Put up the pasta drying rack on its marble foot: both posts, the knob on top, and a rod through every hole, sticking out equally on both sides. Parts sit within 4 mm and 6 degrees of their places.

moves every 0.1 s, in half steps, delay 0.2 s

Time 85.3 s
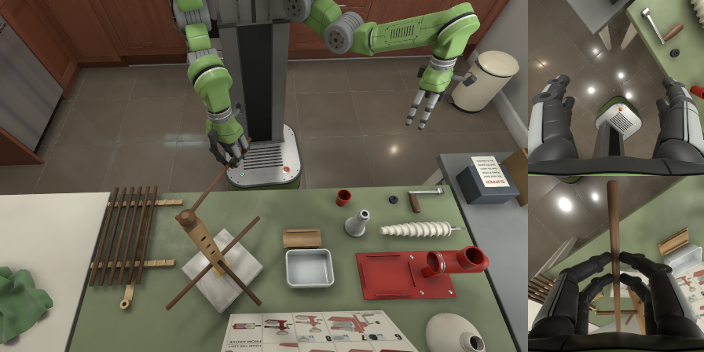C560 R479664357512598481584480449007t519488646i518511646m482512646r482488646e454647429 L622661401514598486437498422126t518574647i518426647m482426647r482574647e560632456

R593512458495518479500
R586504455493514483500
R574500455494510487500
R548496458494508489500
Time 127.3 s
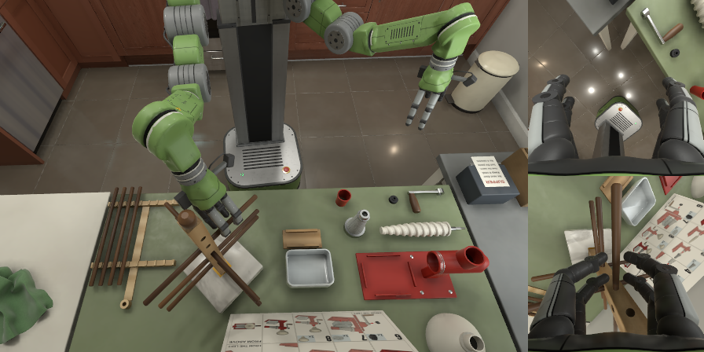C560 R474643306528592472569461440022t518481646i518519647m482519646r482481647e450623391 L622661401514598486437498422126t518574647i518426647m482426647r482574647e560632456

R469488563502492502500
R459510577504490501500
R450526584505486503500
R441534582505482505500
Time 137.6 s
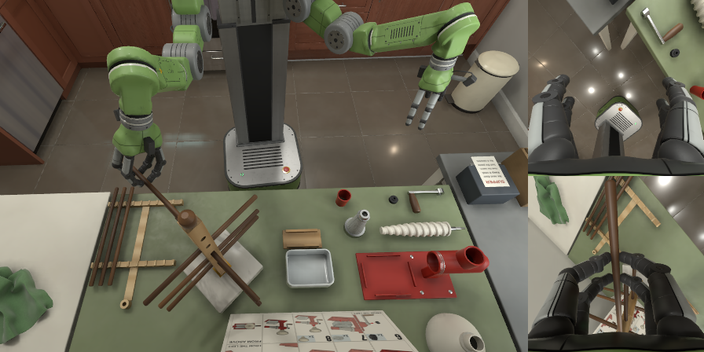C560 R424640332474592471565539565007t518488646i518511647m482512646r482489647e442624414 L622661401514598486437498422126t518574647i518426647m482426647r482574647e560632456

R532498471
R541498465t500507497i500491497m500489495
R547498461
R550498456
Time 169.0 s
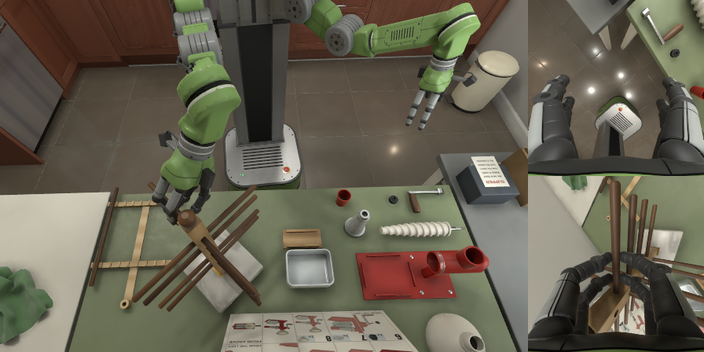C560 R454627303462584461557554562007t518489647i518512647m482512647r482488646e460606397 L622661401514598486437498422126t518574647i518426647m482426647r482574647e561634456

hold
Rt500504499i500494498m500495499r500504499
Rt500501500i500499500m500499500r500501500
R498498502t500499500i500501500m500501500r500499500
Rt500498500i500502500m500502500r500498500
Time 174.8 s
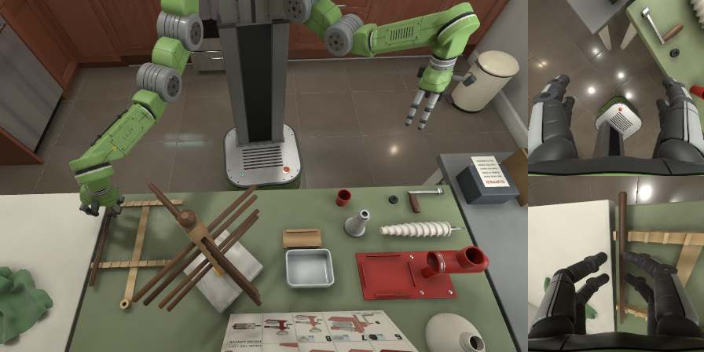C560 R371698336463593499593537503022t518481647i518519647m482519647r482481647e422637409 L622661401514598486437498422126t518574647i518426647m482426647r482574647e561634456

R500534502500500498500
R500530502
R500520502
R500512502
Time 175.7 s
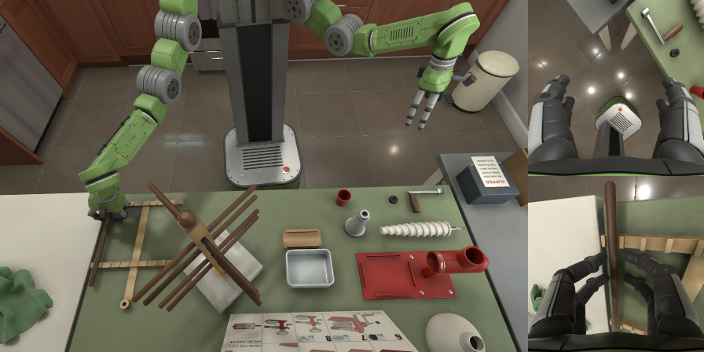C560 R371707336463593499593537503022t518481647i518519647m482519647r482481647e421638408 L622661401514598486437498422126t518574647i518426647m482426647r482574647e561634456

R496500503t500505500i500494500m500494500r500505500
R496500503t500505500i500494500m500494500r500505500
Rt500505500i500494500m500494500r500505500
Rt500503500i500496500m500499500r500505500
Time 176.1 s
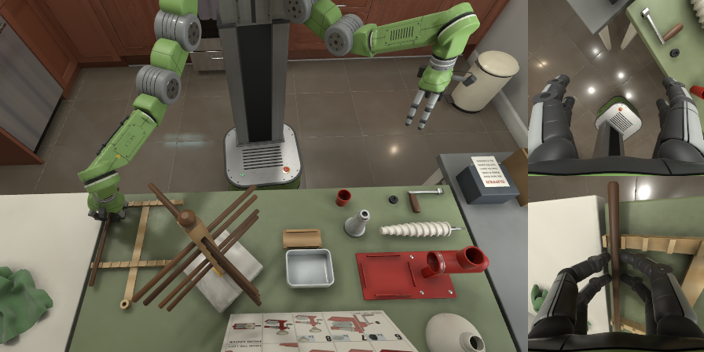C560 R370707336463593499593537503010t518487647i518513647m482512647r482487647e421638408 L621661401514598486437498422126t518574647i518426647m482426647r482574647e561634456

Rt500503498i500494497m500494497r500505498
Rt500507496i500489494m500489494r500510495
Ri500488494m500488494
Rm500489496
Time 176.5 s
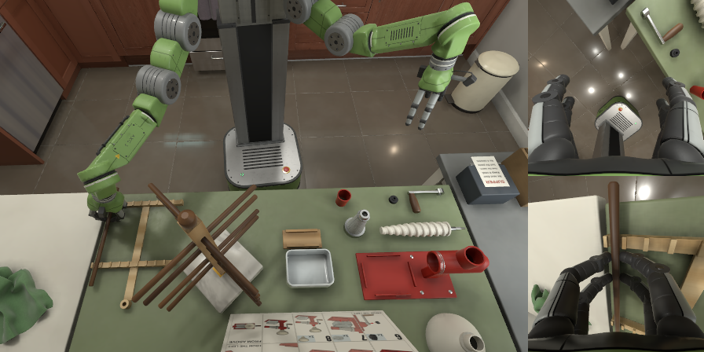C560 R370707336463593499593537503008t518487647i518511647m482511647r482488647e421638408 L622661401514598486437498422126t518574647i518426647m482426647r482574647e561634456

R500496502i500490496m500490496
R500488502
R500478502
R502462502
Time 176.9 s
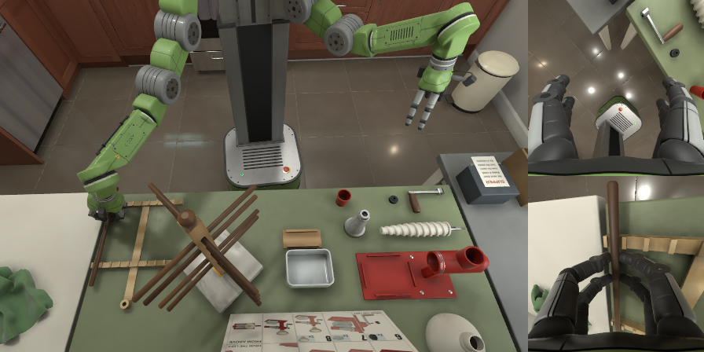C560 R370706336463593499593537503007t518488646i518511647m482511647r482488646e421638408 L621661401514598486437498422126t518574647i518426647m482426647r482574647e561634456

R507446503496502501500
R521432507492506499500
R539426514488508498500
R553420518483510494500
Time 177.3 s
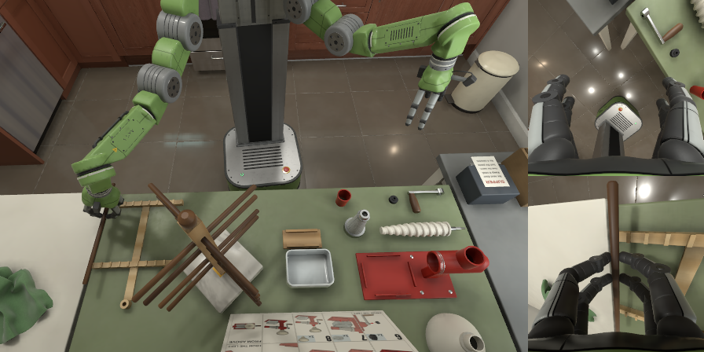C560 R372696336463593497593537500007t518488646i518511647m482511647r482488646e423638411 L621661401514598486437499422126t518574647i518426647m482426647r482574647e561634456

R562418521479512493500e528504540
R566418522476514491500
R568422522478512489500
R568424524480510489500
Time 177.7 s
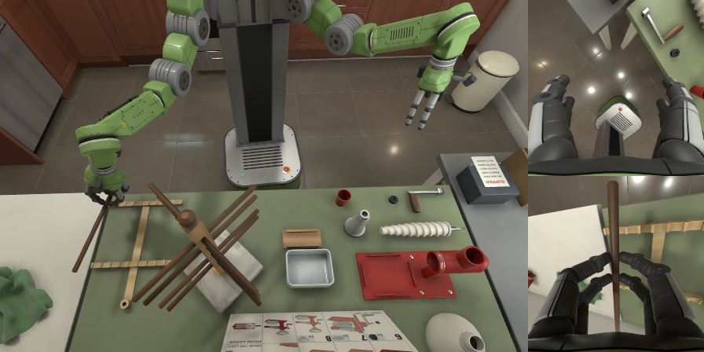C560 R387676341467593483594531485007t518488646i518511647m482511647r482488646e429640420 L622661401514598486437498422126t518574647i518426647m482426647r482574647e561633456

R572422524480510487500
R575426525480510485500
R575428527480508485500
R577432529482508485500
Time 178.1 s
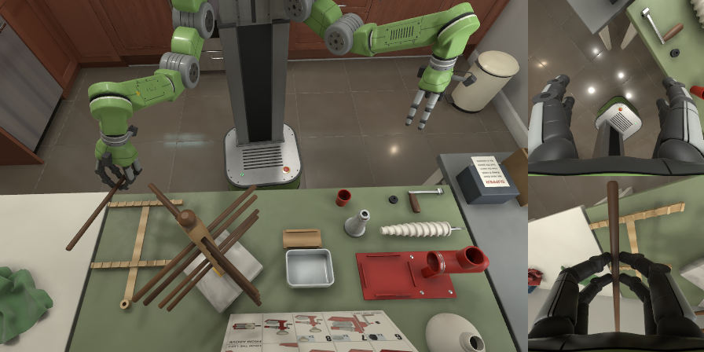C560 R400662344473592471595520475007t518488646i518511647m482511647r482488646e434641428 L622661401514598486437498422126t518574647i518426647m482426647r482574647e561633456

R579434529483508482500
R581438526485506480500
R583440528487504478500
R585444528489504477500
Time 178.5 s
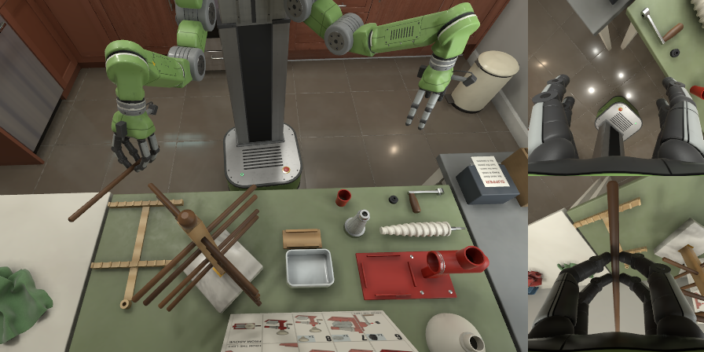C560 R420646350483590459595503468007t518488646i518511647m482511647r482488646e438640434 L622661401514598486437498422126t518574647i518426647m482426647r482574647e561633456

R589448527492504477500
R591454527494506477500
R593458525496506474500
R596464522498506474500
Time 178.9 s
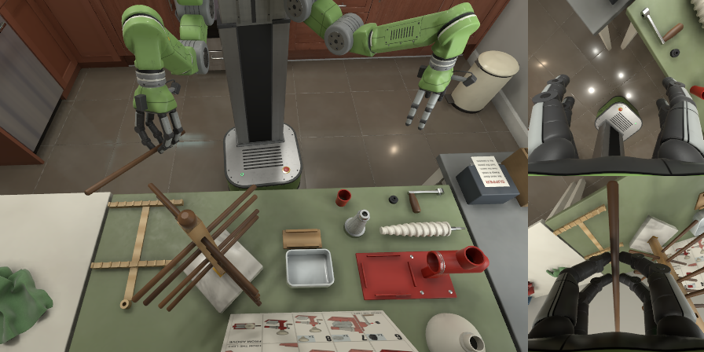C560 R438636355494588454593488465007t518488646i518511647m482511647r482488646e442636437 L622661401514598486437498422126t518574647i518426647m482426647r482574647e561633456

R600468517502508475500
R601474513506510475500
R602478507508510474500
R601482501511510476500
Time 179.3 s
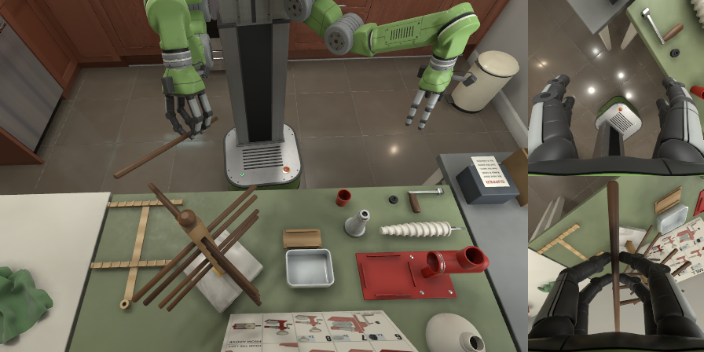C560 R459629358507589454587472459007t518488646i518511647m482511647r482488646e447632437 L622661401514598486437498422126t518574647i518426647m482426647r482574647e561633456

R602484493511510476500
R603484483513510478500
R599486475515510480500
R598486465516510483500
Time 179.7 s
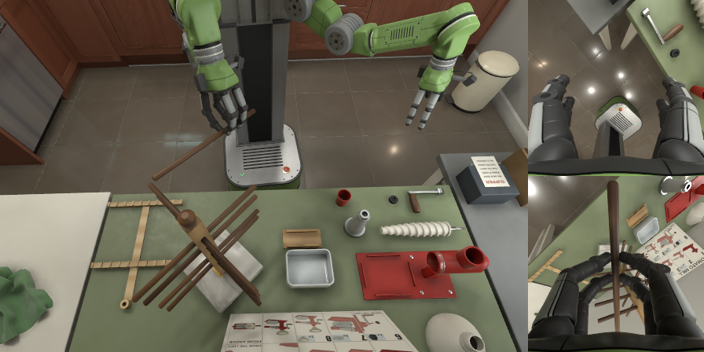C560 R485625356519591462576462448007t518488646i518511647m482511647r482488646e453625431 L622661401514598486437498422126t518574647i518426647m482426647r482574647e561633456

R593484458514510486500
R582482451512508486500
R569482447510506488500
R542486453507504493500
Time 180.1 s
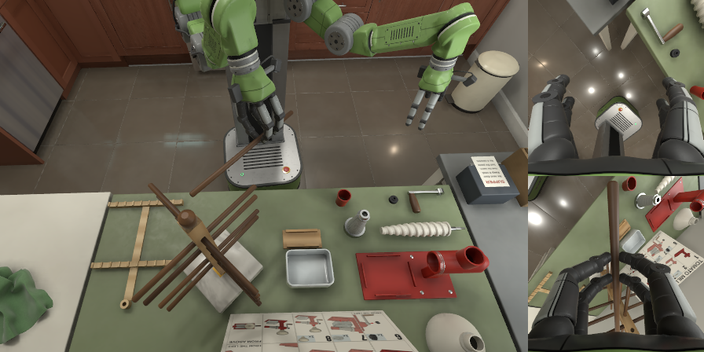C560 R504623346525592471569462438007t518488646i518511647m482511647r482488646e464618417 L622661401514598486437498422126t518574647i518426647m482426647r482574647e561633456

R515490463503502495500
R496494476
R490494487
R491496497
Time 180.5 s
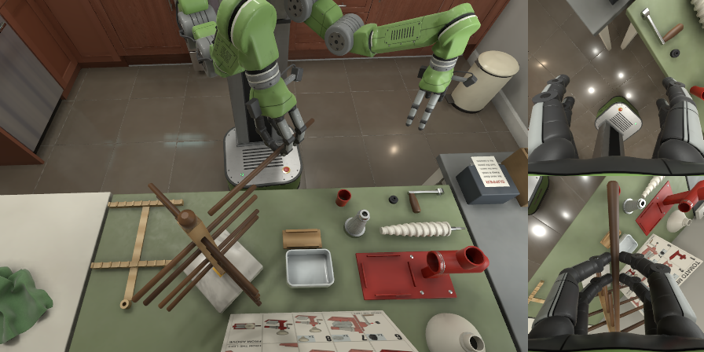C560 R508621339527593474567463436007t518488646i518511647m482511647r482488646e467614408 L622661401514598486437498422126t518574647i518426647m482426647r482574647e561633456

hold
hold
R498500500
hold
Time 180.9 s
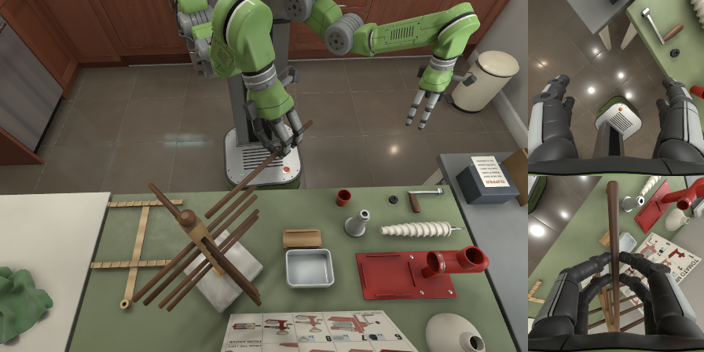C560 R508621338528592473567462436007t518488646i518511647m482511647r482488646e467615407 L622661401514598486437498422126t518574647i518426647m482426647r482574647e561633456

hold
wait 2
R497498505
R495498505
Ri500491496r500511495
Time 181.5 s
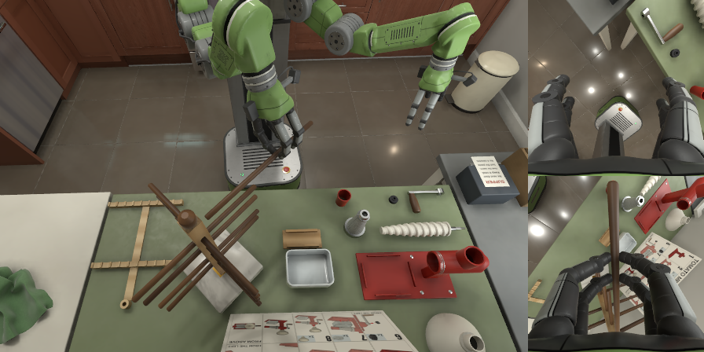C560 R508621338528592473567462436007t518488646i518511647m482511647r482488646e467615407 L622661401514598486437498422126t518574647i518426647m482426647r482574647e561633456

hold
hold
R496498499
R495498497
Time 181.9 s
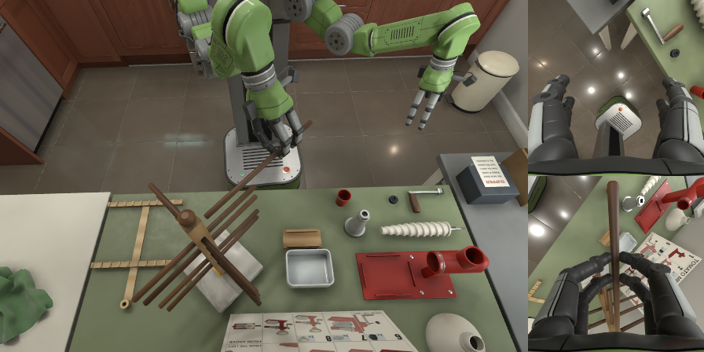C560 R507621338527592473567462436007t518488646i518511647m482511647r482488646e467615407 L622661401514598486437498422126t518574647i518426647m482426647r482574647e561633456

R493500493
R491500491e495496495
R489498492e493492497 Le500500500
R487498492e493492497 Le502502498
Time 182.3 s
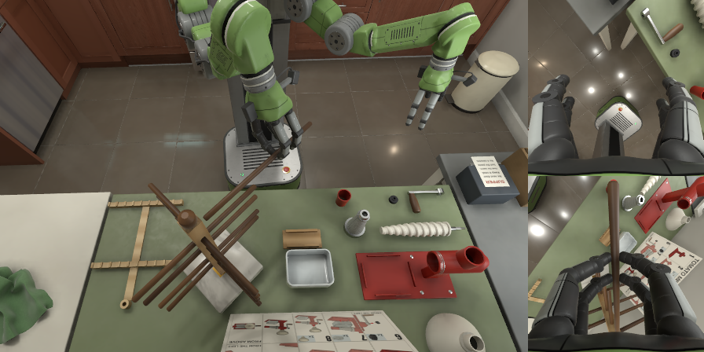C560 R507621337527592474567462436007t518488646i518511647m482511647r482488646e466614406 L622661401514598486437498422126t518574647i518426647m482426647r482574647e561633456

R489498496e493494497 Le502504498
R493498497e496494499 Le502504498
hold
hold
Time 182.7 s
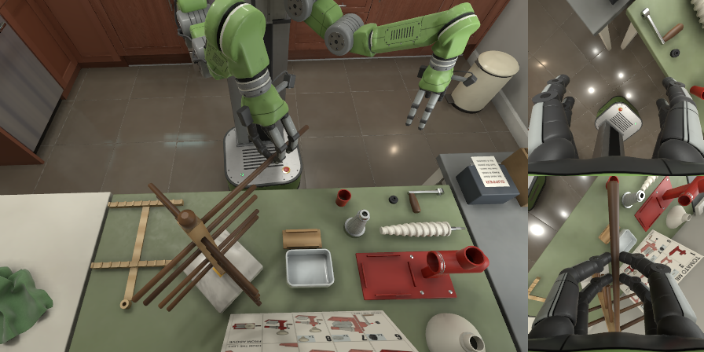C560 R505621335528592474567462436007t518488646i518511647m482511647r482488646e465613406 L622661401514598486437498422126t518574647i518426647m482426647r482574647e561634456

hold
R491498497
R487498492
R479498483
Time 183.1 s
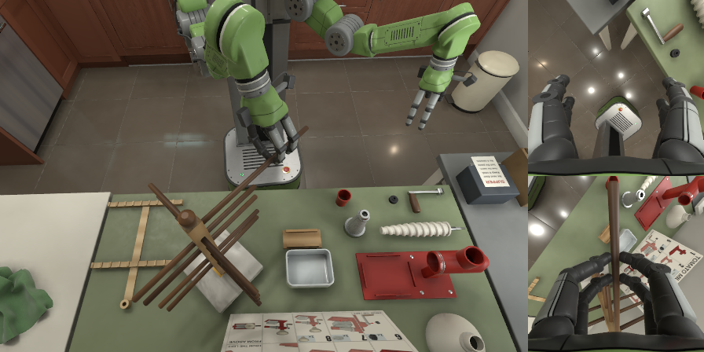C560 R504621334527592473567462436007t518488646i518511647m482511647r482488646e465613406 L622661401514598486437498422126t518574647i518426647m482426647r482574647e561634456

R472498476
R465498469
R458498462
R453498456
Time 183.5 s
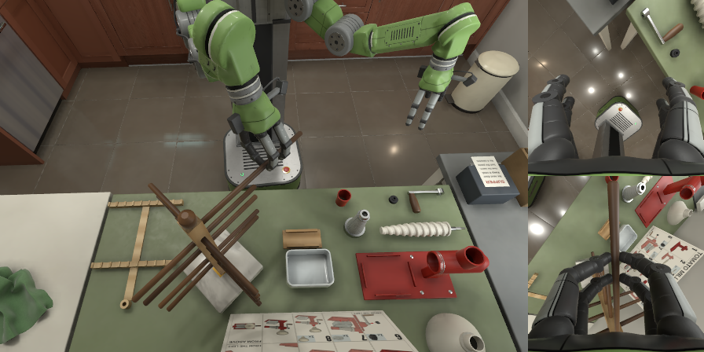C560 R498621328527592474567462436007t518488646i518511647m482511647r482488646e463611403 L622661401514598486437498422126t518574647i518426647m482426647r482574647e561634456

R450498453
R450498451
R450498451
R450498451
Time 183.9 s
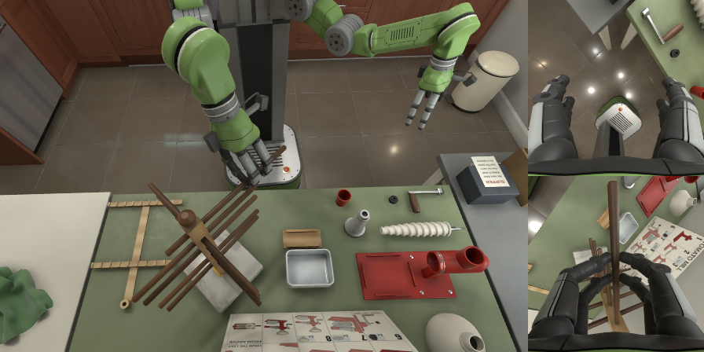C560 R488621317527593474567462436007t518488646i518511647m482511647r482488646e458608396 L622661401514598486437498422126t518574647i518426647m482426647r482574647e561634456

R450498453
R453498458
R460498465
R474498478
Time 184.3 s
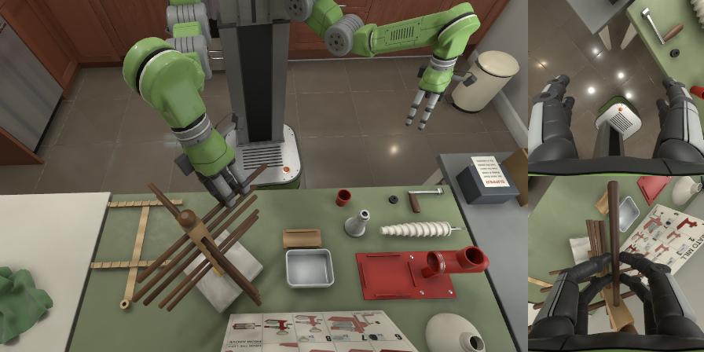C560 R479621307528593474567462436007t518488646i518511647m482511647r482488646e453603389 L622661401514598486437498422126t518574647i518426647m482426647r482574647e561634456

R486498488
R493498497
hold
hold
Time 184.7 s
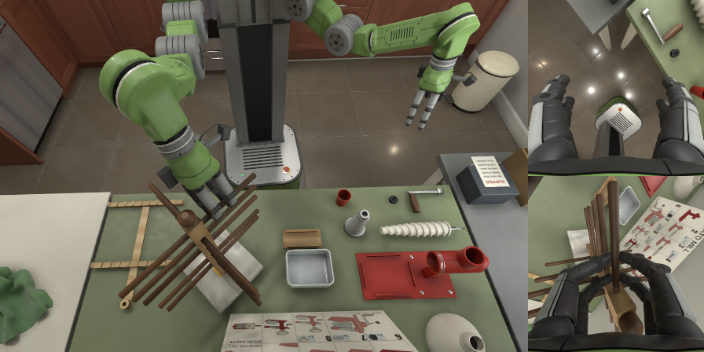C560 R475621304528592474567462436007t518488646i518511647m482511647r482488646e451601387 L622661401514598486437498422126t518574647i518426647m482426647r482574647e561634456

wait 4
Rt500503499i500495498m500495498r500505498
Rt500499500i500499500m500499500r500501500
Ri500501500m500501500r500499500
Rt500498500i500502500m500502500r500499500
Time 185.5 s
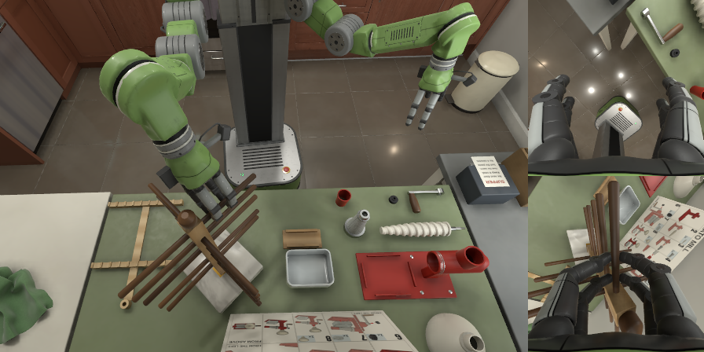C560 R475621304528592473567462436009t518487646i518512647m482512647r482487646e451601387 L622661401514598486437498422126t518574647i518426647m482426647r482574647e561634456

Rt500498500i500502500m500502500r500498500
Rt500497500i500503500m500503500r500497500
Rt500496500i500506500m500506500r500495500
Rr500496500
hold
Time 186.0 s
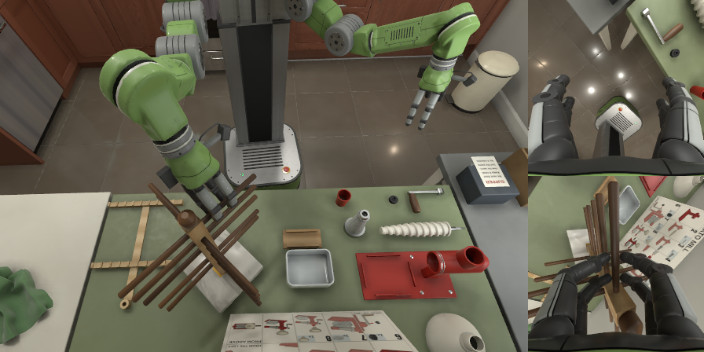C560 R475621304527592473567462436016t518483647i518515647m482515647r482484646e451601387 L622661401514598486437498422126t518574647i518426647m482426647r482574647e561634456

Rt500499500
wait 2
R499492506t500495500i500505500m500505500r500495500
R498482510t500489500i500511500m500511500r500489500
R495466521t500487500i500513500m500513500r500487500
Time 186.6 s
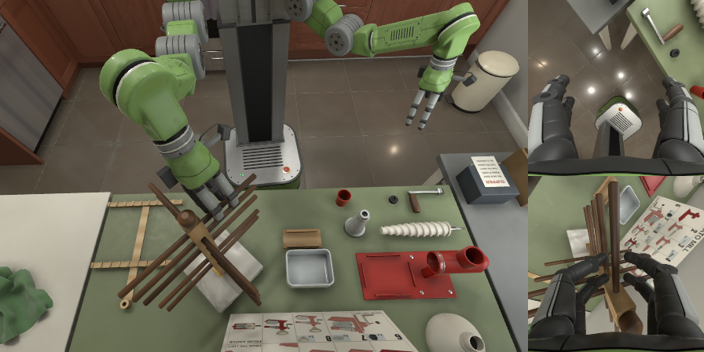C560 R475621304528592473567462436024t518480647i518520647m482520647r482480647e451601388 L622661401514598486437498422126t518574647i518426647m482426647r482574647e561634456

R497454533r500490500
R508452551
R523458569
R539470583
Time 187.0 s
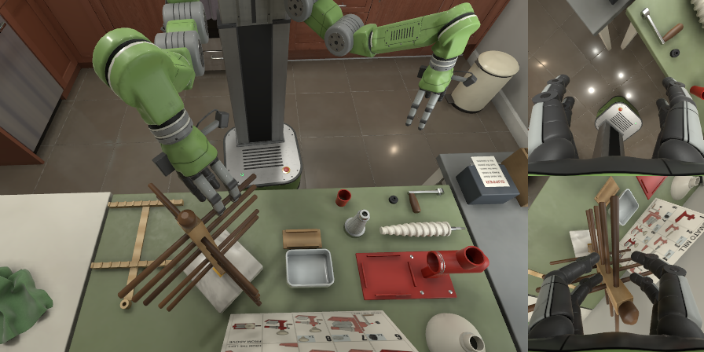C560 R475614309528592473567461436048t518468647i518532647m482531647r482469647e451599391 L622661401514598486437498422126t518574647i518426647m482426647r482574647e561634456

R550480592
R552488591
R549494584
R536496563
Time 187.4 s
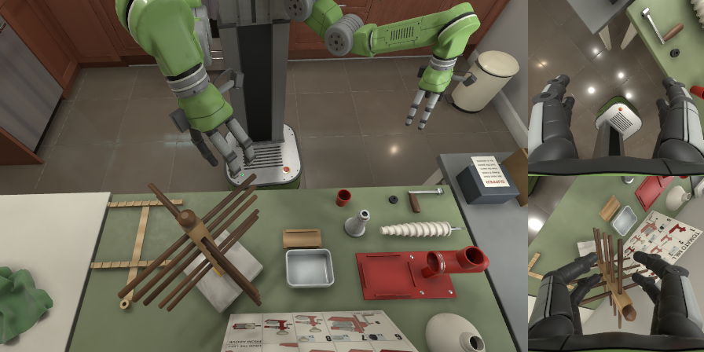C560 R486608329528592472567461437049t518467647i518533647m482533647r482467647e456601403 L622661401514598486437498422126t518574647i518426647m482426647r482574647e561634456

R520498539
R509500519
R501500506
hold
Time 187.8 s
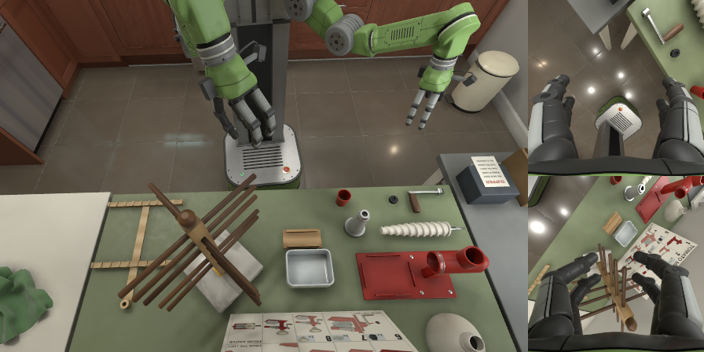C560 R492607338527592473567461436049t518467647i518533647m482533647r482467647e458601410 L622661401514598486437498422126t518574647i518426647m482426647r482574647e561634456

hold
hold
hold
hold
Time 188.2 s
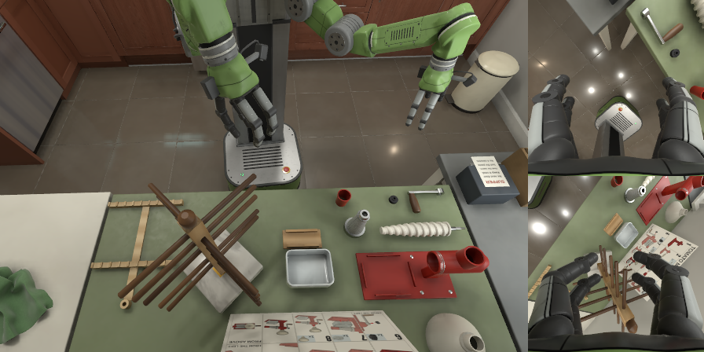C560 R492607338527592473567462436049t518467647i518533647m482533647r482467647e458600410 L622661401514598486437498422126t518574647i518426647m482426647r482574647e561634456

hold
hold
hold
hold
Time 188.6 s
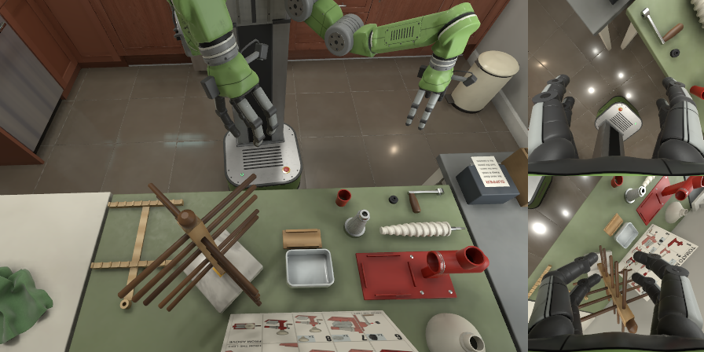C560 R492607338527592473567462436049t518467647i518533647m482533647r482467647e458600410 L622661401514598486437498422126t518574647i518426647m482426647r482574647e561634456

hold
hold
hold
hold
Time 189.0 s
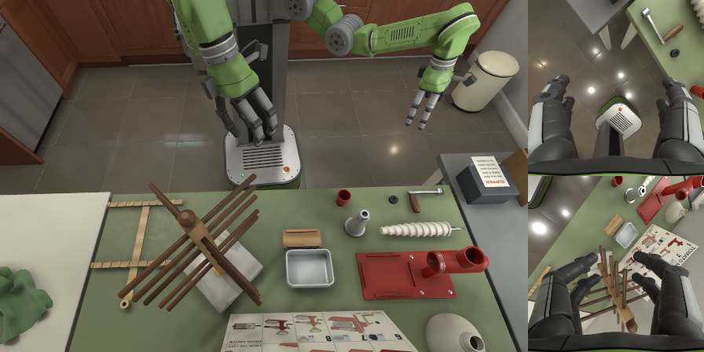C560 R492607338527592473567462436049t518467647i518533647m482533647r482467647e458600410 L622661401514598486437498422126t518574647i518426647m482426647r482574647e561634456

done
